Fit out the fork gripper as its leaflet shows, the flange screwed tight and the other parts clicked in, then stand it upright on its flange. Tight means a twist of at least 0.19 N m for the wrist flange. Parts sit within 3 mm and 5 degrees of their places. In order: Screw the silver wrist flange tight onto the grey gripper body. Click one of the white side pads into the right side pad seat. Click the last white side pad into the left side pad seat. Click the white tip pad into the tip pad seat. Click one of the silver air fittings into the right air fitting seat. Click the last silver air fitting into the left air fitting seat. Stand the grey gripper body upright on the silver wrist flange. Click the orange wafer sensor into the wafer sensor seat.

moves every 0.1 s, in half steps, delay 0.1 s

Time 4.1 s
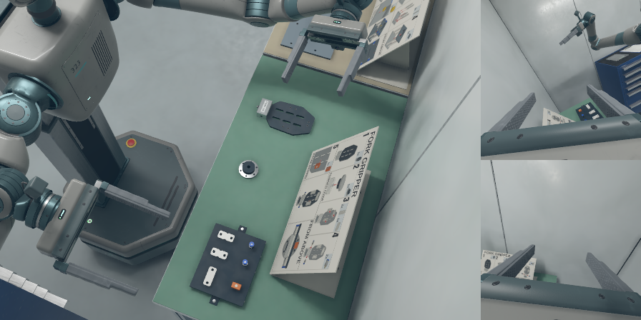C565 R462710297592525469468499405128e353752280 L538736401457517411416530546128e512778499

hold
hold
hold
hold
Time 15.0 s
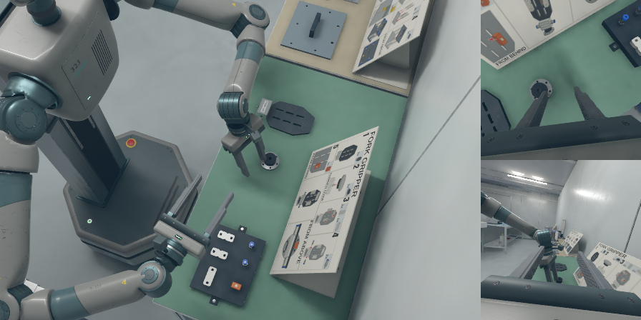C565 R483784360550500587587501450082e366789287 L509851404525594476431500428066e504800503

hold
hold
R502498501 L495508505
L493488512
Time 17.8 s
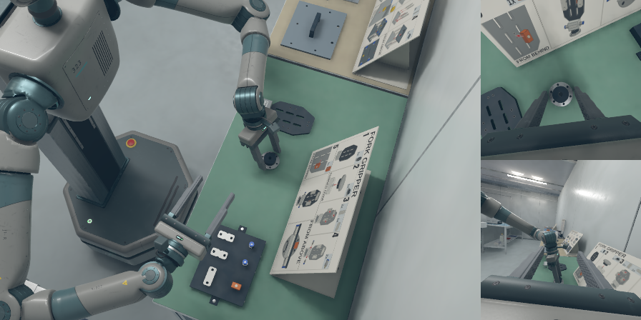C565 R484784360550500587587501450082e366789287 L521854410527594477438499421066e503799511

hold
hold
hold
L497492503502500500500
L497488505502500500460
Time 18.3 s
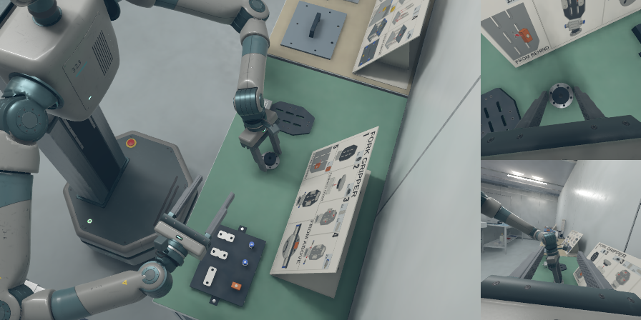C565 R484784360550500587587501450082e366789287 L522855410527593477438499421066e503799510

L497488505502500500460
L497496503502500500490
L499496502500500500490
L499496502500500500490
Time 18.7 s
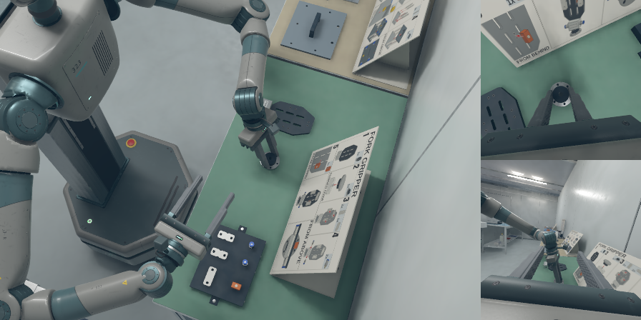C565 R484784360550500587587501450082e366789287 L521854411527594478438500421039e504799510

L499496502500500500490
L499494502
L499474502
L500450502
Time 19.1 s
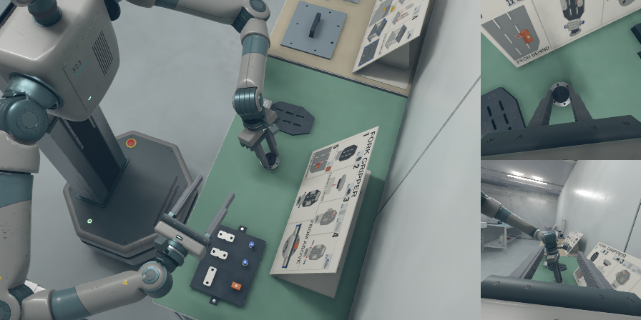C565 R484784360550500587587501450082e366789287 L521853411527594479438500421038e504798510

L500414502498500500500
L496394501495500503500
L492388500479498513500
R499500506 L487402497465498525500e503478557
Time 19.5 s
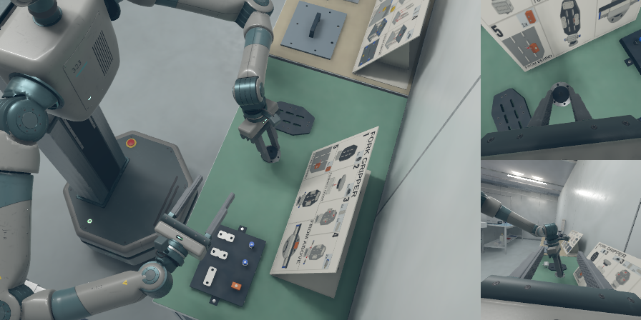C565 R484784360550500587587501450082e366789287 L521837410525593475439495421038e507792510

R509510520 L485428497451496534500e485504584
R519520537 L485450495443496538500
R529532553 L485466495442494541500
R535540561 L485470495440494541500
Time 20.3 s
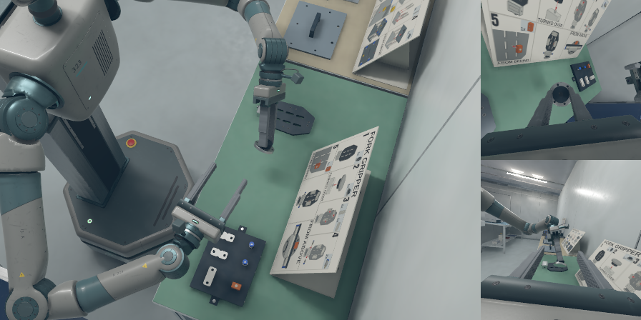C565 R493795376550499587587500450082e378800293 L516821408491561421462425446038e493804538

R539544567 L488460501441494539500
R538544565498500500500 L490462502442494541500
R536544565 L490460502442494541500
R536542563 L492462502443494538500
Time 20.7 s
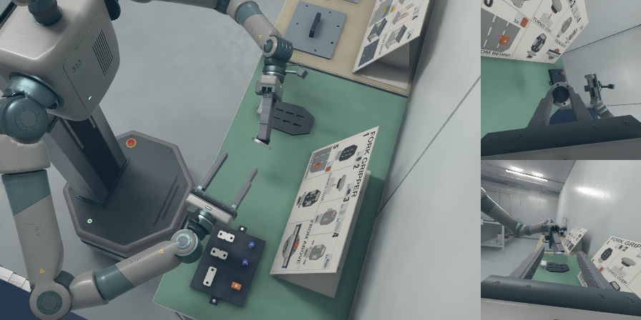C565 R500803388549500587587500451082e387807298 L514814408484527405484404475038e481816543

R532538558e548526530 L493468504452494532500
R526532549e541520525 L495474505464496523500
R517520529 L497484505479498513500
hold
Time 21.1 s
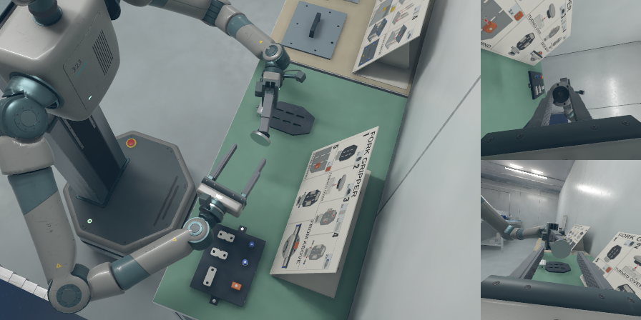C565 R505809396549500587587500451082e393810302 L513810409484503401499400497038e473825541

L496496499
hold
hold
R499498502
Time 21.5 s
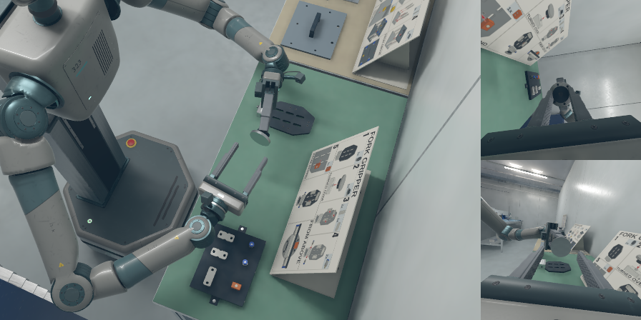C565 R505810397550500587587500450082e394811303 L513810409484500401500400500038e471827540

hold
hold
L496498499
hold
hold
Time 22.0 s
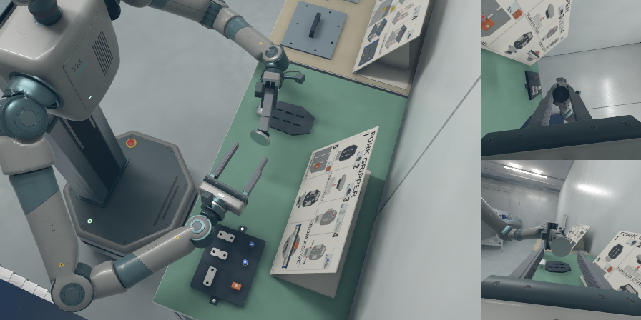C565 R506810397550500587587500450082e395811303 L513810409484500401500400500038e471827540

hold
hold
R505496513
R512496526
R520496540501498498500
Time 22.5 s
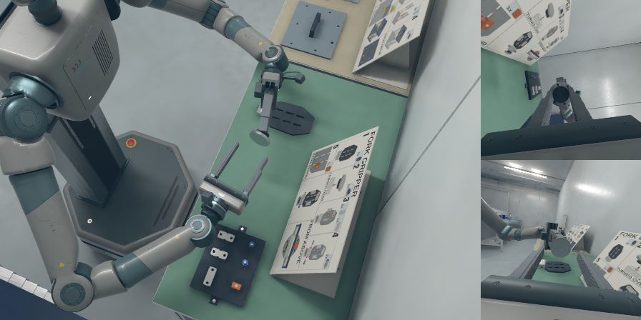C565 R506810398550500587587500450082e396811304 L513810409484500401500400500038e471827539

R523496546
R522498542
R517498535
R509498522
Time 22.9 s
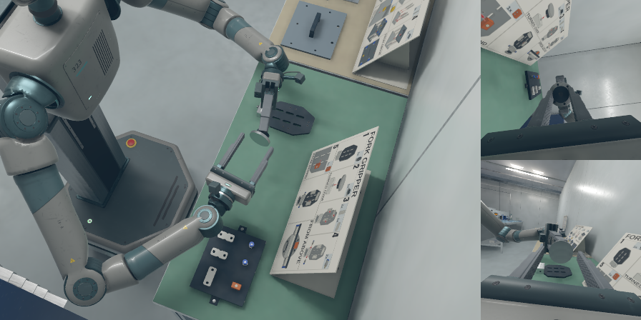C565 R511810406549499587587499451082e402813307 L513810409484500401500400500038e471827539

R505496513
R501498506
hold
hold
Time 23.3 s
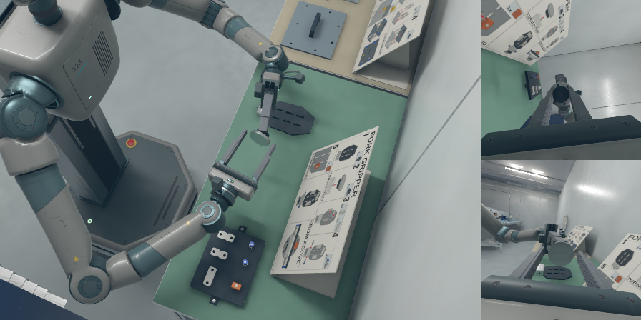C565 R512809407549499587587499451082e404813308 L513810409484500401500400500038e471827540

R498498500500500500460
R498498500500500500460
R498498500500500500460
R496498501500500500490
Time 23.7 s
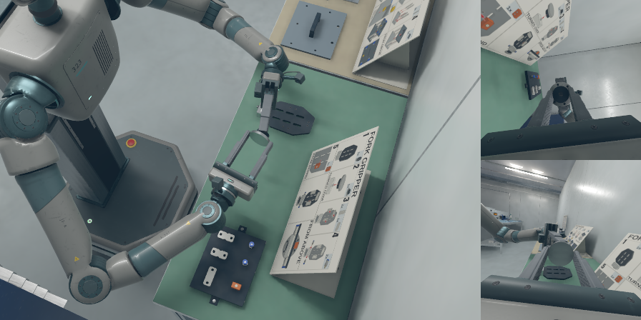C565 R512809407549499587587499451062e404813308 L513810409484500401500400500038e471827540

R496498501500500500490
R498498500500500500490
hold
R498498500
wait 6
R496498499
hold
hold
L498498500500500500518
hold
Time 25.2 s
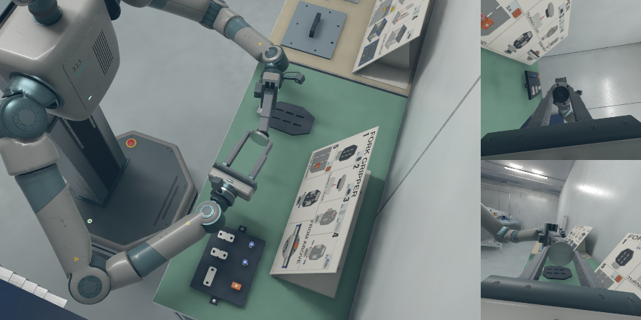C565 R511809407549499587587500451062e403813308 L513810409484500401500400500043e471827539

hold
L498498500
L501498512
L504498534
R492498494 L506500560503500497532
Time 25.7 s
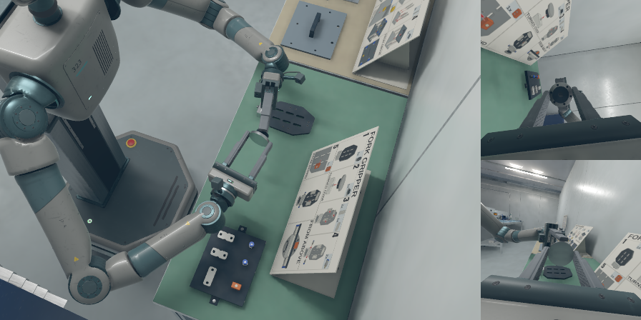C565 R511810407549499587587500451062e403813308 L513810409484500401500400500056e470827541

R484498477 L507506579511498493500
R474494467493498496500 L501516582525496486500
R469490466479494489500 L493530574542496480500
R470484476463488482500 L489538564557496472500e533398585
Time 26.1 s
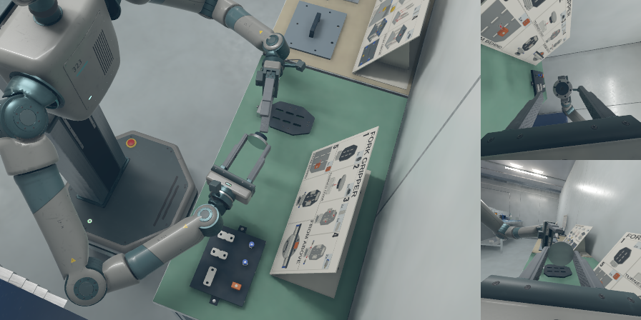C565 R509809403548501587587497452062e400811305 L514812422486510402496401491088e470819554

R474480488449484475500 L486544561564494468500e538392573
R476478495440482471500 L488544562566494468500
R479478499437480470500 L487544565566494468500
R479476499435480470500 L489542566566494468500
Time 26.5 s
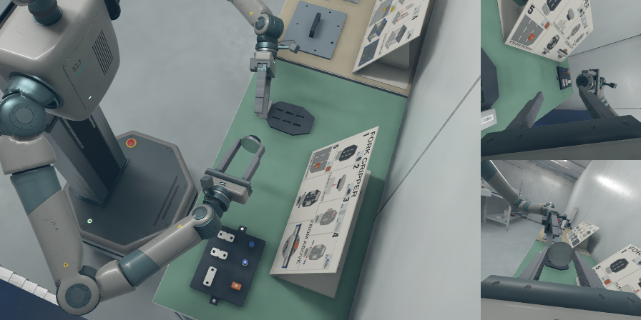C565 R505806401542520588589471464062e404794296 L512819433494547412480413455088e476801566

R479476497435480470500 L489540566566494466500
R481476496435480470500e540396480 L492538568566492466500
R480476494435480470500e540400486 L490538568566492468500
R482476494437480470500e540410495 L490536570566492468500
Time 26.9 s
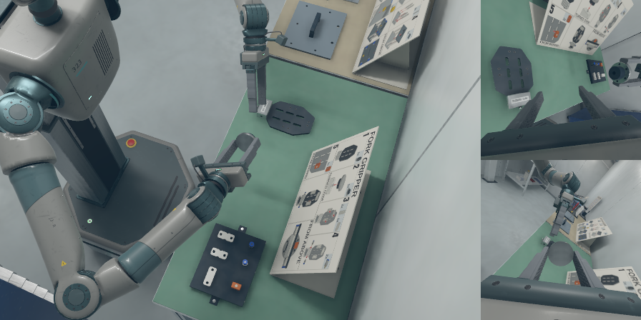C565 R501803401538546580584446491062e411776292 L510827444510577437468443425088e481793566

R482474492437480470500e542416502 L490534570566494468500
R484474492437480470500e540418505 L497538566564494466500
R484472492435480468500e544422510 L504550559557492464500
R484472492435482468500e545428516 L514560542541494465500
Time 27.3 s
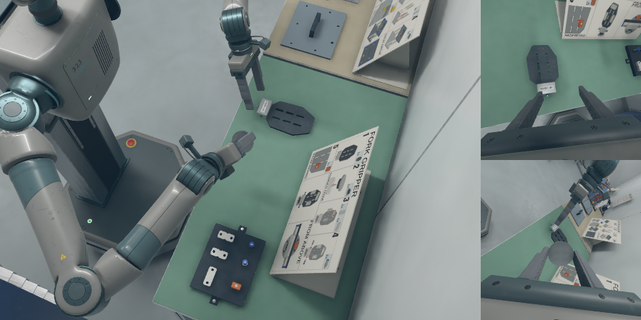C565 R499799399540566563571434524062e417762293 L509834456529591471464482408088e488794557

R486468491437482470500e546428520 L519562520522496472500
R488470493444484472500 L517550504508500482500
R490476494454486478500
R493484498468490485500 L503510497499500496500
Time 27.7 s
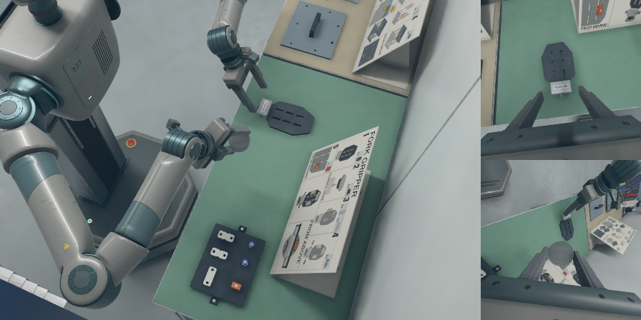C565 R497794398548577542555436555062e425750296 L513843460543589484465500406088e487799554

hold
R496494499
hold
hold
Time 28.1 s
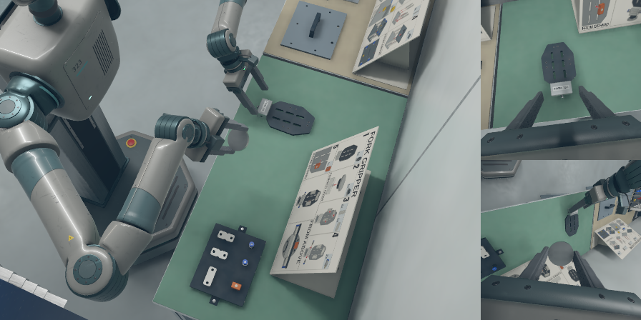C565 R496793397551579535550440563062e426748297 L513844460544588484465500406088e487800554

hold
L503510497
L511524493
L517538492
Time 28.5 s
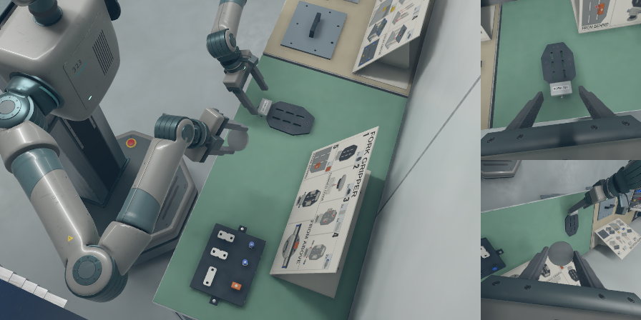C565 R496793397551579535550440563062e426748297 L513844459544588484465500406088e487800554

L520544491
L519542491
L515534494
L509518496
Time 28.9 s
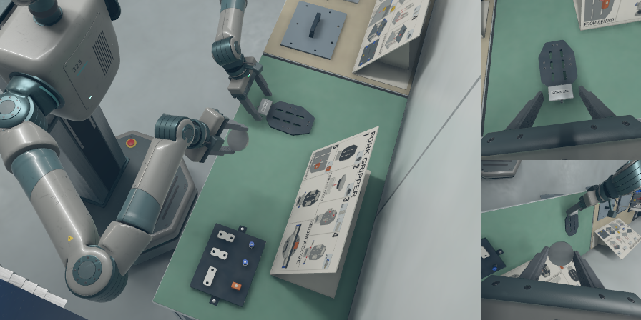C565 R496793397550579535550440563062e426748297 L517852458544589484465500406088e485803553

hold
hold
hold
L498498500500500500460
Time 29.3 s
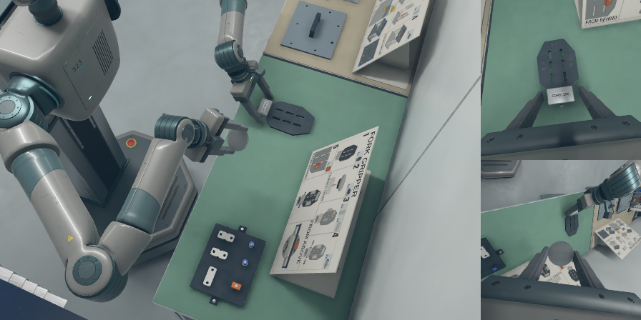C565 R496793397550579535550440563062e426748297 L518854457544588484465500406088e485804552

L498498500500500500460
L498498500500500500460
L498498500500500500460
L498496500500500502490
L500482500503500512490
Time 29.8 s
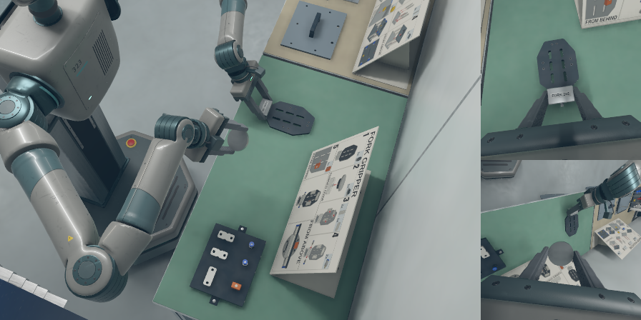C565 R496793397550579535550440563062e426748297 L518854457544588484465500406060e485804552

R498498500500498498500 L503462497508498523490
R498500500495490495500 L508442492512496534500
R498500500487480491500 L513428485514492542500
R498500500478468487500 L516420472515484546500e574440414
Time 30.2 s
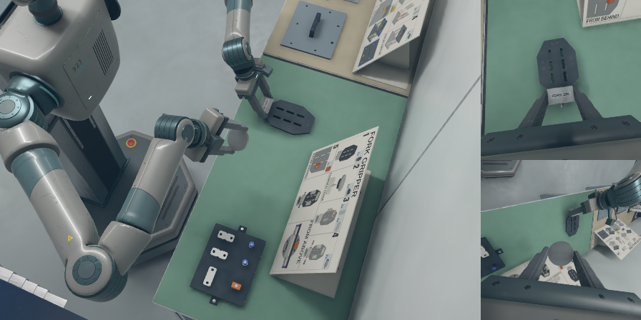C565 R496793397551579535547440565062e426748297 L519849457530595489466500406060e492798546

R498500500471456480500 L517412459514476550500e582414406
R499500502468450477500 L523410449513466553490e584390404
R499500502465446475500 L527408442508458551490e573382410
R499500502466446477500 L523414433505452548490e558386418
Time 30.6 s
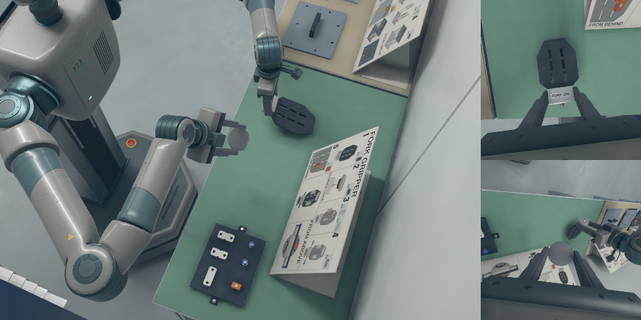C565 R497794398551579535521449583062e426745297 L523836450498600500482499402060e506782530

R499500502465446475500 L512422423500448543500e544410417
R499500502465446475500 L491440412497448532500e528446427
R499502502465446475500 L471454404497448521500e515482435
R499500502465446475500 L453466400495450515500
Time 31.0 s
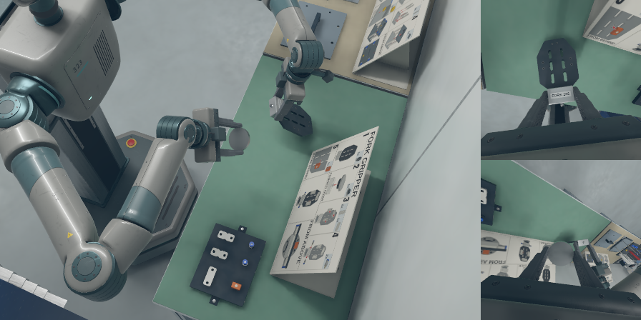C565 R497794398551579535485467593062e426743298 L524824437473596496513499401060e512771517

R499500502465446475500 L447470400495452514500
R499500502465446475500 L445474398495452514500
R500502502466448477500 L448476402495454512500
R503508503469454481500 L455480414497460511500
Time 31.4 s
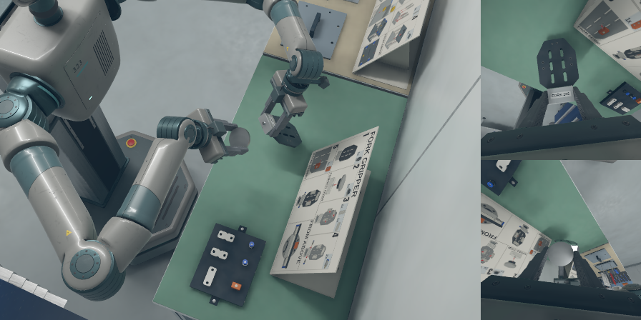C565 R497794398551578536456488589062e426741298 L517820421468594486538499407060e513772510

R508512508475464483500e513490509 L465482432496468509500
R512520514485478489500 L478486460497480505500
R516524515492488494500
R516528515
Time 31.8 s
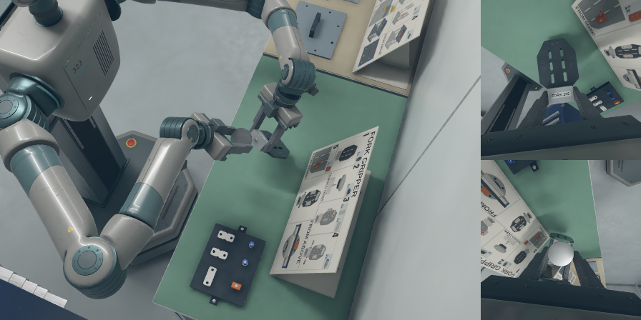C565 R499797399551579535435508576062e429740300 L511817407466591477557500418060e513774504

R516526515
R511516510
hold
R499500502
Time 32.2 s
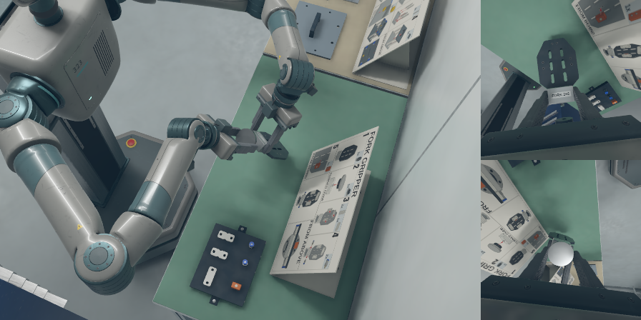C565 R502802401550579535434508575062e432742301 L511817407467591476557500418060e513774504

hold
hold
R503510505500500498500
R511520510501500496500
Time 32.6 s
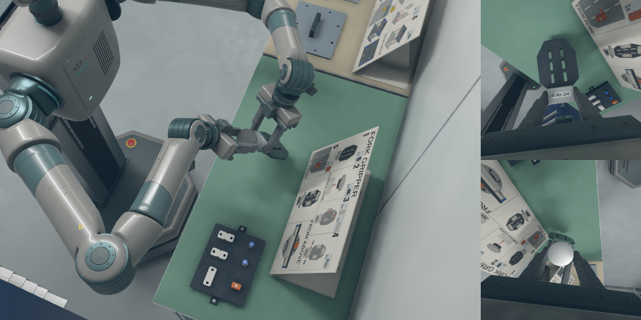C565 R502802401551579535434508575062e432743301 L511817407467591476557500418060e513774504

R513526513
R513522513
R506514509
hold
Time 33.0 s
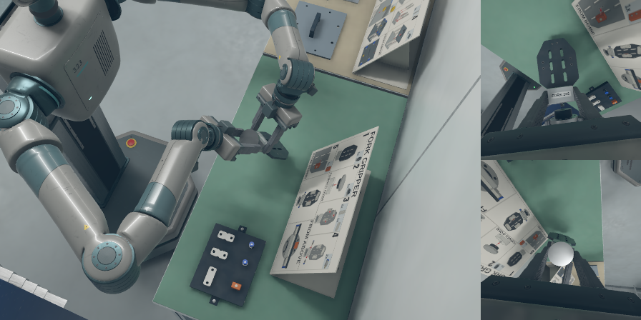C565 R505806403552578536434509575062e434747303 L511817407467591476557500418060e513774504

hold
hold
R501502504
R503506505
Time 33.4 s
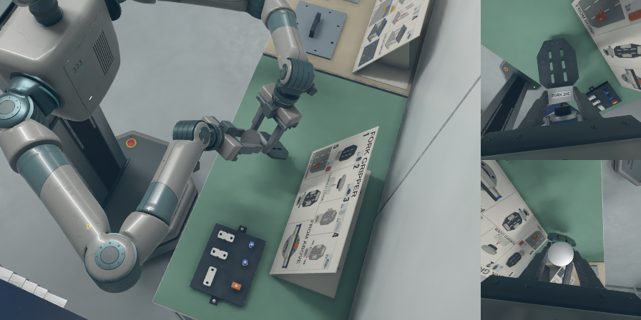C565 R505807403552578536435509575062e434747303 L511817407467591476557500418060e513774504

R506510507
R504508507505506503500
R503506505527540516500
R501504504552576535500
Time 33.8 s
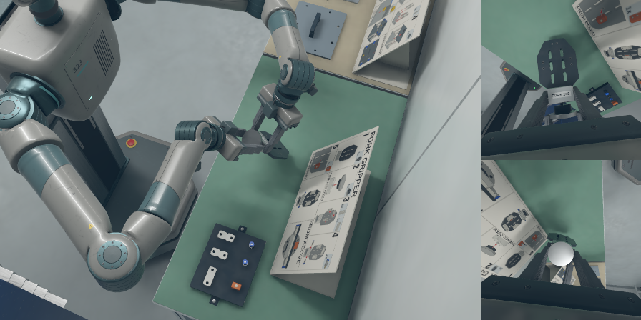C565 R506808404552578536439505579062e435749304 L511818408467592477557500418060e513774504

R501504504571604547500
R501502504576614552500e501570506
R503504503578616551500
R501502504578618551500
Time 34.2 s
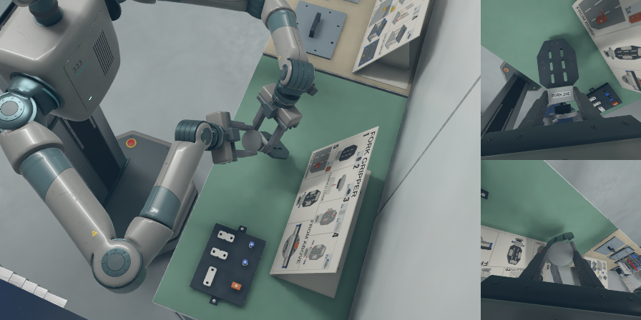C565 R506808404552578535502457590062e435760304 L511818408467592477557500418060e513774504

R501504504580618551500e499570513
R500502502580618551500
R502504501580616551500
R502502501578616551500
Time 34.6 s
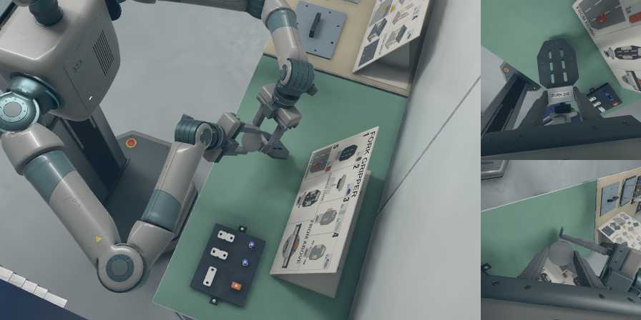C565 R506808404552578536568437538062e434771306 L511818408467592477557500418060e513774504

R503504503579618553500
R501504504579618553500
R501504504580618551500e495570524
R500504502578618551500
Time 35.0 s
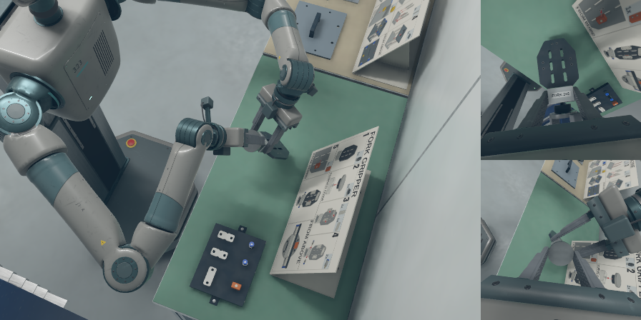C565 R506808404551578536583465457062e434783309 L511818408467592477557500418060e513774504

R500502502578618551500
R500502502578618551500
R501504504578618551500
R501504504578618551500
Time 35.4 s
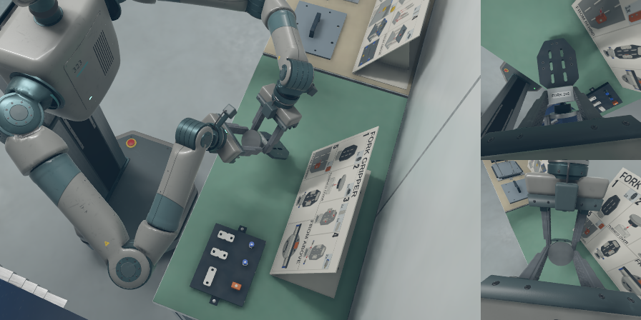C565 R506808404551578536536519409062e433794315 L511818408467592477557500418060e513774504

R501504504578618551500
R500504502579618553500
R500504502579618553500
R501504504579618553500
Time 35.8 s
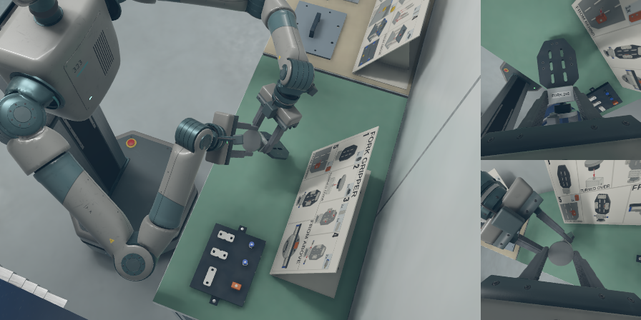C565 R506808404552577536462559429062e433806324 L511818408467592477557500418060e513774504

R499504504577618554500
R499504504574612550500
R499504504552580535500
R499502502527542518500
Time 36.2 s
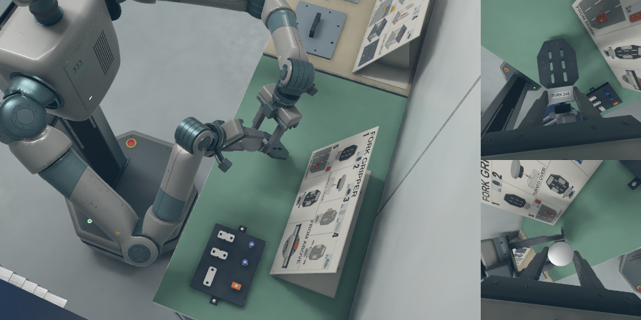C565 R506808404552577536418557496062e433817336 L511818408467592477557500418060e513774504

R494494499e503496497
R491488496e504482481
R491488496e501482479
R491490498
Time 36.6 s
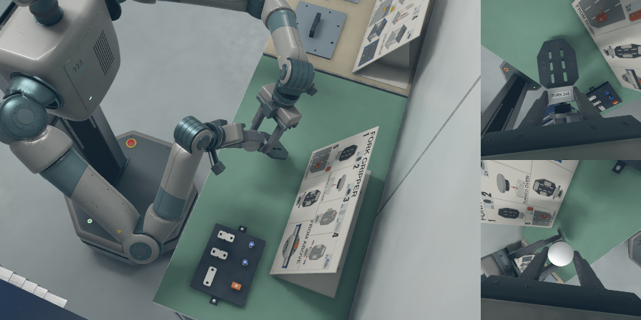C565 R505808404552578535416555503061e434816334 L510817407467591477557500418060e513774504

hold
hold
hold
R497498503500500500512e498496492
R499500502e499492488
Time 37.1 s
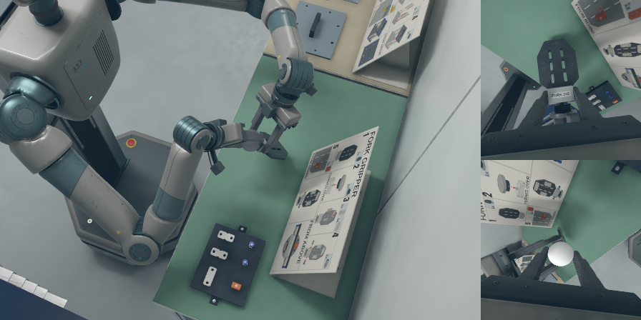C565 R505807404552578535416555503061e434815334 L510817407467591477557500418060e513774504

Re497492488
R500500500497494497500e497486480
R499498502475460483500e496466456
R498498500449424467500
